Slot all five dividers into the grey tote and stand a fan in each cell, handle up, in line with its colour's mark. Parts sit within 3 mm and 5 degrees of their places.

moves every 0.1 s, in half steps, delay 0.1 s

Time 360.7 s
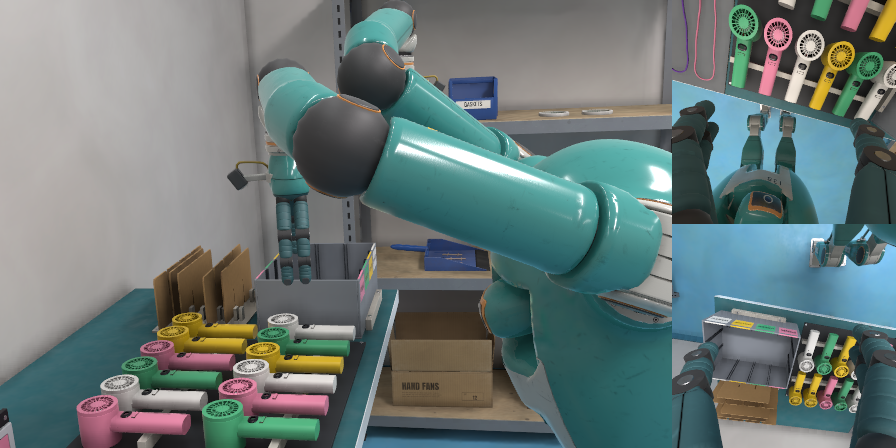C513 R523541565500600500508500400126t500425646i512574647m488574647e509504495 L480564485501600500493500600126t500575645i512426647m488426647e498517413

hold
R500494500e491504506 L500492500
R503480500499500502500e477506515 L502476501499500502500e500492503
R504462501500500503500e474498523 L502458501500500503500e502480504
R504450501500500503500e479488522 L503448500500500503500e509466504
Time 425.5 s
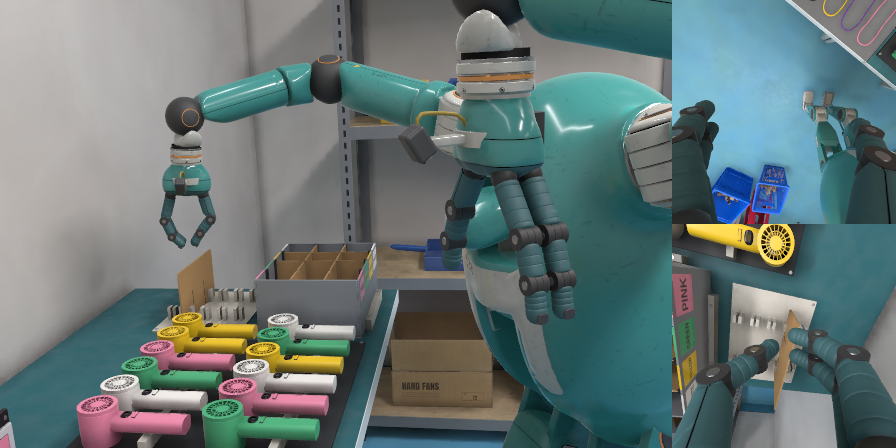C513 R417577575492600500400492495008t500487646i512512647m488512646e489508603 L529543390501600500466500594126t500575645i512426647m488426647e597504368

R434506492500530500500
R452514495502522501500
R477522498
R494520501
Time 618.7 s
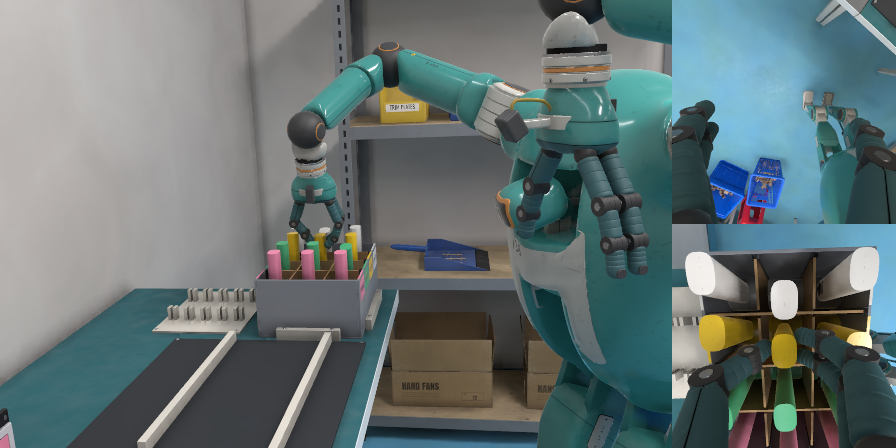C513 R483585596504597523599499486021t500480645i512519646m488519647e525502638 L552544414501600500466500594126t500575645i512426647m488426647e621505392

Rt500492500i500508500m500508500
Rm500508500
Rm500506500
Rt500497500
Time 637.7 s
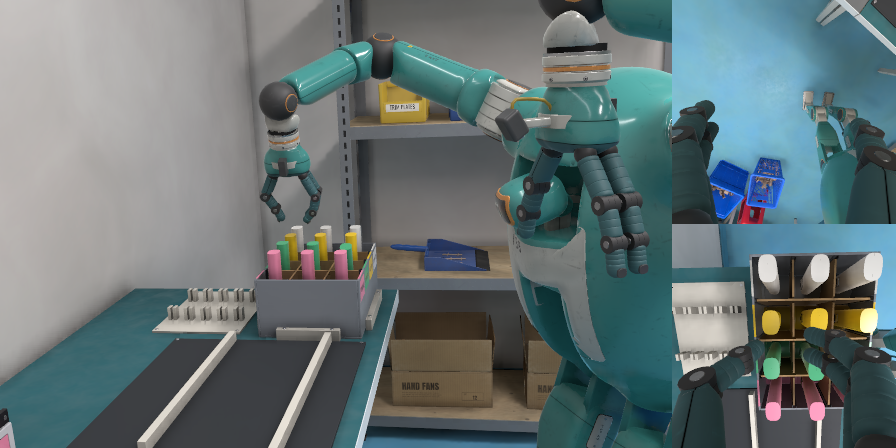C513 R473570591504597524599499487038t500472646i512527647m488527647e521496631 L552544414501600500466500594126t500575645i512426647m488426647e621504392

R533510447
R519518470500500500500
R507520490
R500512500
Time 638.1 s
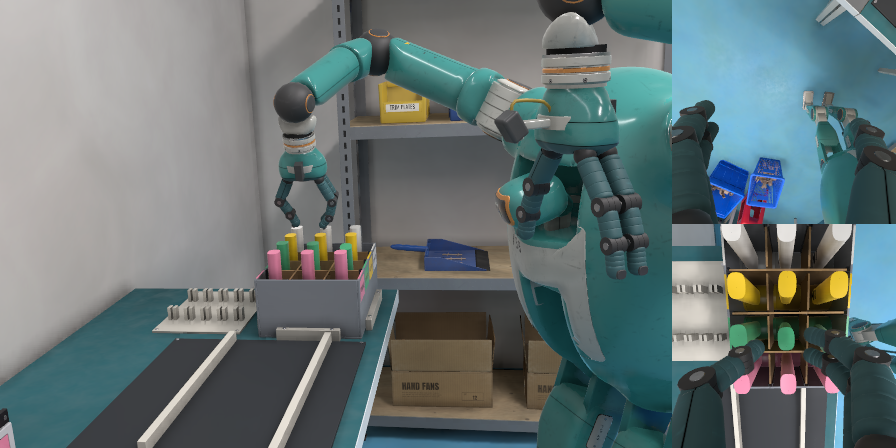C513 R480571580504597525599499488038t500472646i512527647m488527647e518495626 L552544414501600500466500594126t500575645i512426647m488426647e621504392

R499504502
hold
hold
R502508501
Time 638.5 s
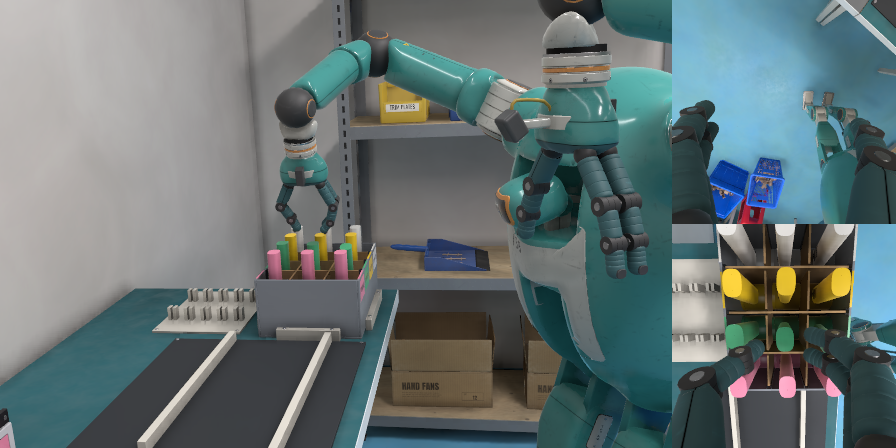C513 R480573580504597525599499488038t500472646i512527647m488527647e517495626 L552544414501600500466500594126t500575645i512426647m488426647e621504392

R502520501502500501500
R502528501500498503500
R502532501
R502532501
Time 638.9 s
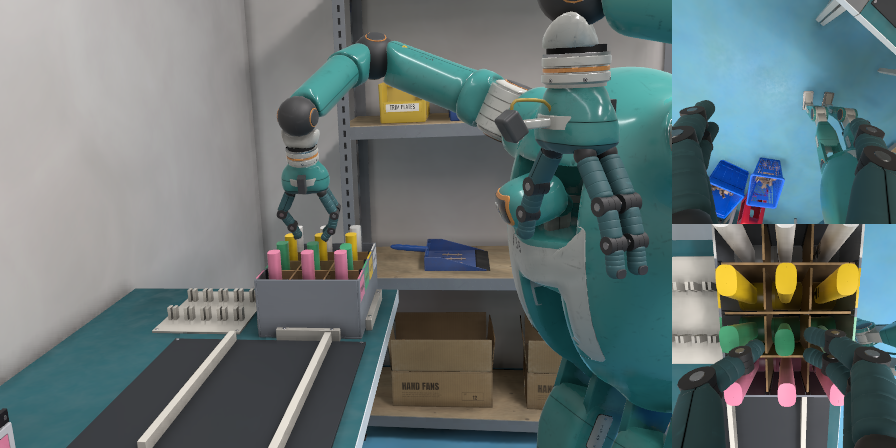C513 R481578580503597525599500489038t500472646i512527647m488527647e517497626 L552544414501600500466500594126t500575645i512426647m488426647e621504392

R500530500e491502491
R498526499
R500520500
R500506500
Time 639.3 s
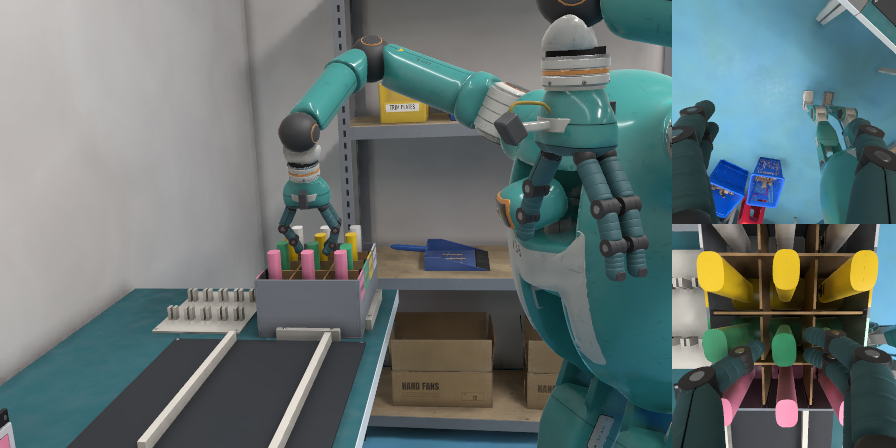C513 R481584580503597525599500489038t500472646i512527647m488527647e515498625 L552543414500600500466500594126t500575645i512426647m488426647e621505392

R502504501
hold
hold
Rt500505500i500496500m500495500
R500502500t500513500i500488500m500487500
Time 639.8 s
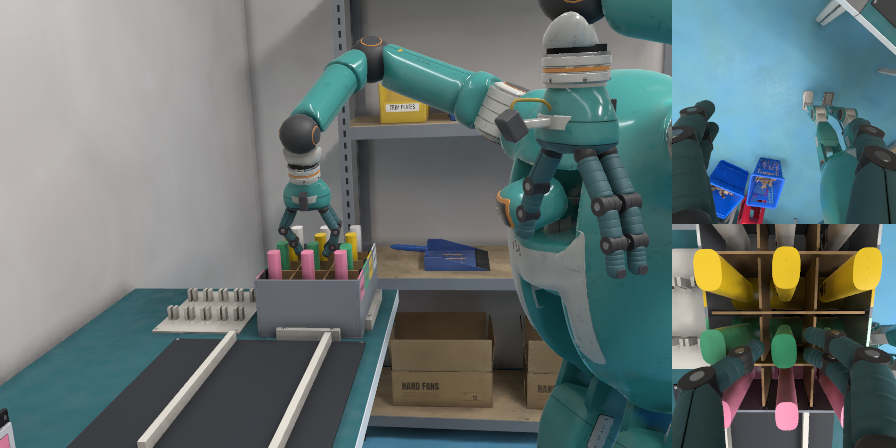C513 R481585580503597525599500489036t500473646i512527647m488526647e515498625 L552544414501600500466500594126t500575645i512426647m488426647e621505392

Rt500513500i500488500
Rt500506500i500489500m500494500
Rt500502499i500494500m500498499
Rt500505498i500499499m500496498
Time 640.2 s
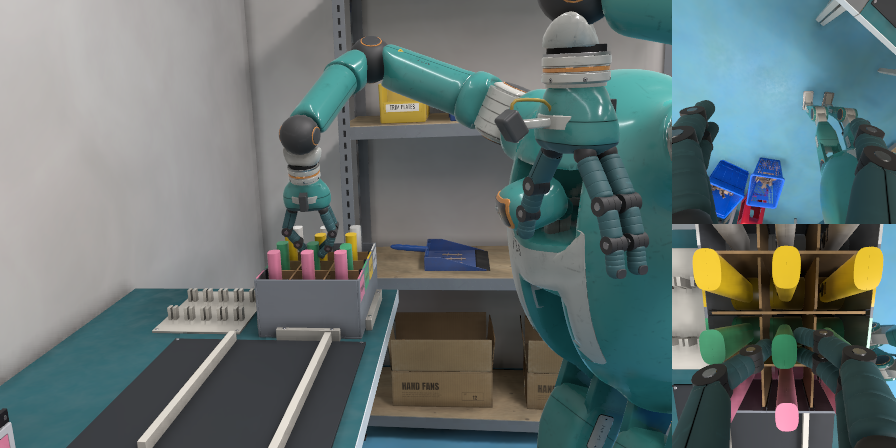C513 R481585580503597525599500489018t500481646i512516647m488518647e515498625 L552544414501600500466500594126t500575645i512426647m488426647e621505392

Rt500509497i500498498m500493498
Ri500497498
R502498501500502500500
R502494501500504500500i500495499m500493498
